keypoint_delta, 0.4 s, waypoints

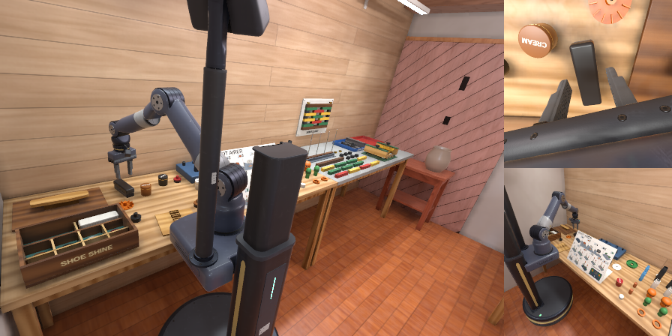R -536 574 1100, 1 100 2, -52 2 -85, 50. Base. Camera 688, 5 39 92, 99 -12 0

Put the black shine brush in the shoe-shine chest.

R499524514504502490491499499
